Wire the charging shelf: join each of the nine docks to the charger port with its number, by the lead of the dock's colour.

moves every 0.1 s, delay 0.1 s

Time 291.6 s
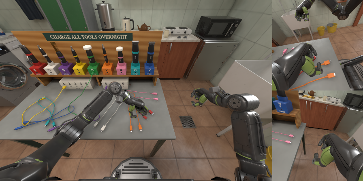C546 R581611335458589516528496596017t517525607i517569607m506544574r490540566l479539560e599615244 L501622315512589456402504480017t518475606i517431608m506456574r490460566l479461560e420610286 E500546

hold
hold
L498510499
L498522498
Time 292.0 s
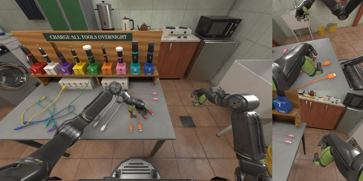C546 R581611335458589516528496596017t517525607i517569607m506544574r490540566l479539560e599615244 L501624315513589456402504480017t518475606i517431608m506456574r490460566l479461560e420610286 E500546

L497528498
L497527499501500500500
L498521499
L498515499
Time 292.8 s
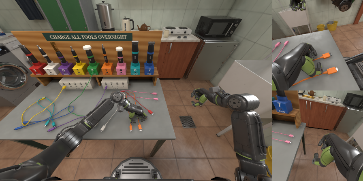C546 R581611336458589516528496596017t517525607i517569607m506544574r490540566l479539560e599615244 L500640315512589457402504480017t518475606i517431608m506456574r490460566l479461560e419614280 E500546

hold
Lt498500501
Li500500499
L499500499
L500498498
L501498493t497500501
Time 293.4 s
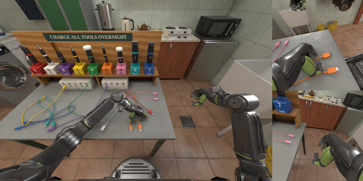C546 R581611336458589516528496596017t517525607i517569607m506544574r490540566l479539560e599615244 L500640315512589457402503480017t518475606i517431607m506456574r490460566l479461560e419614280 E500546

L501499489
L501499487i500500501
L501500486
L501500486
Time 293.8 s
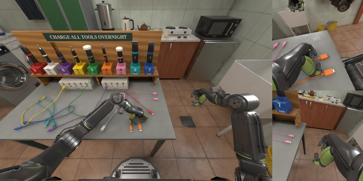C546 R581611336458589516528496596017t517525607i517569607m506544574r490540566l479539560e599615244 L501639310512589457402504480017t515475607i517431608m506456574r490460566l479461560e418616278 E500546

L501500487t501501501
L500501492
L500503496
Lt501501501
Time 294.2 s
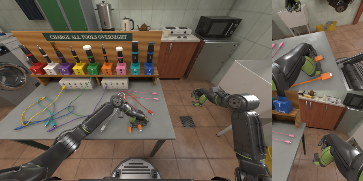C546 R581611336458589516528496596017t517525607i517569607m506544574r490540566l479539560e599615244 L501639307512590457402504480016t516475606i517431608m506456574r490460566l479461560e417617276 E500546

Lt501501501
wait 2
L499501499
Lt500496501i500505500
hold
Lt500496500i501505500
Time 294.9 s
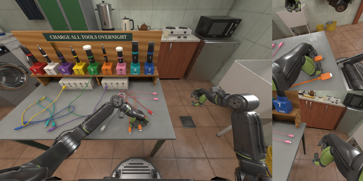C546 R581611336458589516528496596017t517525607i517569607m506544574r490540566l479539560e599615244 L501640307512589457402503480014t518473606i517433608m506456574r490460566l479461560e417617276 E500546

Li501506500
hold
Lt499498500i500505499
Lt499497501i500506500
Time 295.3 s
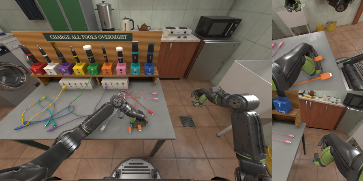C546 R581611336458589516528496596017t517525607i517569607m506544574r490540566l479539560e599615244 L501640306512589457402503480008t518471606i518439608m506456574r490460566l479461560e417617276 E500546

Lt500498499i501504498
Lt500489495i502512493m500500497r500500497l500500498
Lt501481490i504518487
Lt502479489i505520486m500500497r500500497l501500497
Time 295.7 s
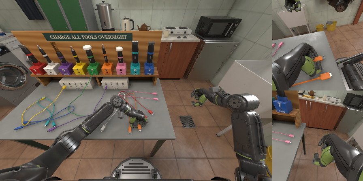C546 R581611336458589516528496596017t517525607i517569607m506544574r490540566l479539560e599615244 L501640306512589457402503480006t519469606i518441608m507456573r490460565l479461559e417617276 E500546

Lt501477487i505523484m500500497r500500497
Lm500500497r500500497l501500498
Lt501478487m500500497r500500497l500500498
Lm500500497r500500497l500500498
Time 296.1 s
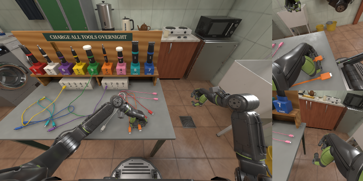C546 R581611336458589516528496596017t517525607i517569607m506544574r490540566l479539560e599615244 L501640307512589457402504480005t519468607i518440609m507456568r490460561l479460556e417617276 E500546

hold
Lm500500497r500499497l500499498
L500499499
L500494499497500499500m500500497l500499498
L499486500493500499500
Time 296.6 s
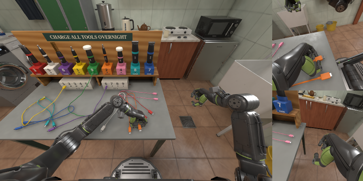C546 R581611336458589516528496596017t517525607i517569607m506544574r490540566l479539560e599615244 L501639306513589455402504480005t519468607i518440609m507456564r490459558l479459553e418616276 E500546

L499477501491500498500t500482489i504520487m500499498r500499498l500499498
L498471501489499497500t500486492i503516490m500499498
L495467505487497497500t499490494i502513492
L491467510485494497500m500499499r499499499l500499499
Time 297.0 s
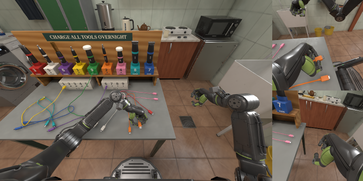C546 R581611336458589516528496596017t517525607i517569607m506544574r490540566l479539560e599615244 L501627307517579442403504477006t519468607i518440609m507455562r490458556l478458551e419614281 E500546

L487471516486490496500r499498500
L484476519487488496500
L483478520487488495500
L483478520487487495500
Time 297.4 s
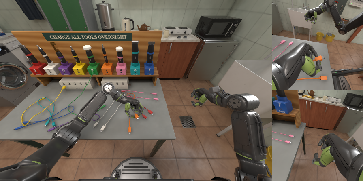C546 R581611336458589516528496596017t517525607i517569607m506544574r490540566l479539560e599615244 L495615315532564431408503461006t519468607i518440609m507454561r490457556l478458550e416612282 E500546

L484478519487487494500
L484478519488487494500
L484478519489487493500
L484480518489488493500
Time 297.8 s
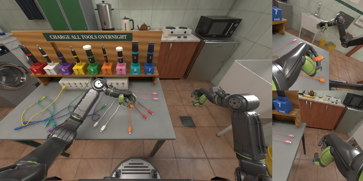C546 R581611335458589516528496596017t517525607i517569607m506544574r490540566l479539560e599615243 L489605323552547429418503442006t519468607i518440609m507454561r490457556l478458550e413611281 E500546

L490488510493493495500
hold
L500499499
hold
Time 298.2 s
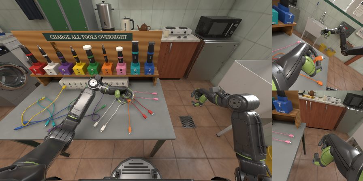C546 R581611335458589516528496596017t517525607i517569607m506544574r490540566l479539560e599615243 L487602326558540429422502437006t518468607i518440609m507454561r490457556l478458550e412611281 E500546

L498498501500499500500
L490491508496494497500
L480483515492489494500
L469483519492486492500
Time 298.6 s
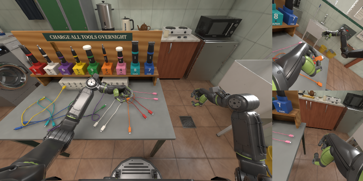C546 R581611335458589516528496596017t517525607i517569607m506544574r490540566l479539560e599615243 L483598330566533432428502431006t518468607i518440609m507454561r490457556l478458550e410611280 E500546

L461486520494484493500
L456490518496484495500
L453493516497485496500
L452494517498486497500
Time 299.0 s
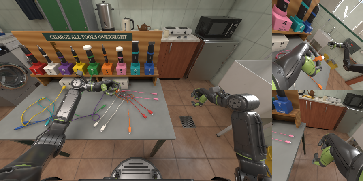C546 R581611335458589516528496596017t517525607i517569607m506544574r490540566l479539560e599615243 L466593339583523448447502415006t518468607i518440609m507454561r490457556l478458550e402610274 E500546

L452495516498486497500
L452495516499486497500
L452496515499486497500
R500499499 L452496514499484498500
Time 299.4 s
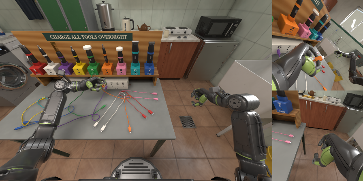C546 R581611335458589516528496596017t517525607i517569607m506544574r490540566l479539560e599615244 L445591348593518467466502406006t518468607i518440609m507454561r490457556l478458550e396608269 E500546

L453498511499483499500
L458500506500482501500
L463502502501481502500
L468503499501482503500
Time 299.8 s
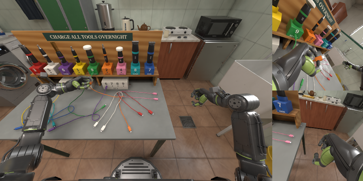C546 R582611335458589516528496596017t517525607i517569607m506544574r490540566l479539560e600615243 L426591352598518493493502400006t518468607i518440609m507454561r490457556l478458550e390608260 E500546

L470505497500482504500
L472505496500482504500
L472505497500481504500
L472505497499481504500
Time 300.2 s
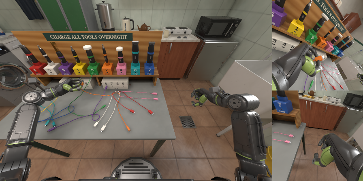C546 R582611336458589516528496596017t517525607i517569607m506544574r490540566l479539560e600615244 L413594353595524521521502402006t518468607i518440609m507454561r490457556l478458550e386609248 E500546

L473505497499482504500
L473505497499482504500
L473505497498482503500
L473505497498482503500
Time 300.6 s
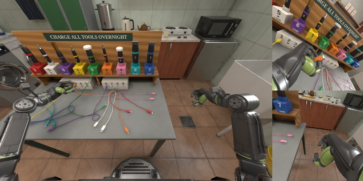C546 R582611336458589516528496596017t517525607i517569607m506544574r490540566l479539560e600615244 L400597353584530545547502412006t518468607i518440609m507454561r490457556l478458550e384608238 E500546

L473505498498481504500
L473505498498481504500
L473504498498482503500
L474505498497482503500
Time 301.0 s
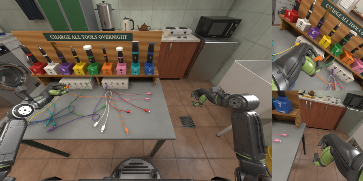C546 R582611336458589516528496596017t517525607i517569607m506544574r490540566l479539560e600615244 L387599353567535566570502428006t518468607i518440609m507454561r490457556l478458550e384608232 E500546

L474505499496481503500
L474506499496481502500
L473505499497481502500
L473505499497482503500
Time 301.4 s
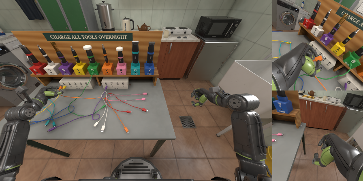C546 R582611336458589516528496596017t517525607i517569607m506544574r490540566l479539560e600615244 L375602353545541580587502451006t518468607i518440609m507454561r490457556l478458550e391614233 E500546

L474505500496482503500
L474505500496481502500
L474505500496481501500t499489494i503514492m500500501l500501501
L474506500495482501500
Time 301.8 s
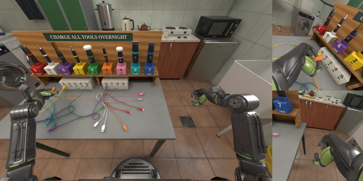C546 R582611336458589516528496596017t517525607i517569607m506544574r490540566l479539560e600615244 L362605353520546586597502476006t518468607i519440609m507454562r490457556l478458550e398620241 E500546

L476506501494482502500t499490494i502513492
L482508503491484502500
L489509505487488502500t501488493i501515491
L498511507484493501500t501489493
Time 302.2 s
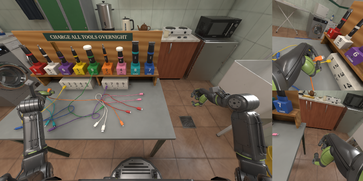C546 R582611336458589516528496596017t517525607i517569607m506544574r490540566l479539560e600615244 L353609354499558582600502499006t517468607i518440609m507454562r490457556l478459551e402620251 E500546

L505512508482497501500t501489494i503514492
L510512508481499501500t500490494i503513492e492488520
L513512509481501501500
L513515512482501500500t500489494i502514492
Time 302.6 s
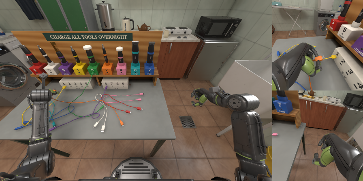C546 R582611336458589516528496596017t517525607i517569607m506544574r490540566l479539560e600615244 L357616357496578562600504501006t517468607i520440609m507454562r490457556l478459551e400616261 E500546

L512519517483501500500t500490494
L509522522487501500500t500491495i500513493
L506524525492501500500t501491495
L503520522496500501500t501489494i500514492
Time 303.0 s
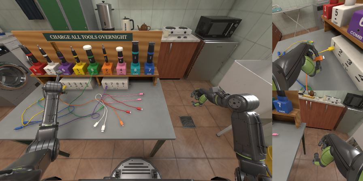C546 R581611336458589516528496596017t517525607i517569607m506544574r490540566l479539560e600615243 L360626366497589545600504499006t517468607i518440610m507454562r490457556l478459551e402611272 E500546

L502514516t502487492i504516489
L501507508t502485491i504518488
Lt501489494i502515491r500500499l501499499
Lt501490494i503513492
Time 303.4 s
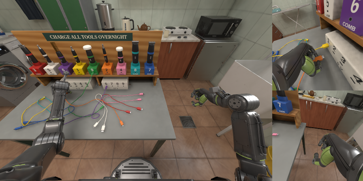C546 R581611335458589516528496596017t517525607i517569607m506544574r490540566l479539560e599615243 L361631371496590544600504499006t518468607i518440609m507454562r490457556l478458551e404610276 E500546

Lt500490494l501500500
hold
hold
hold
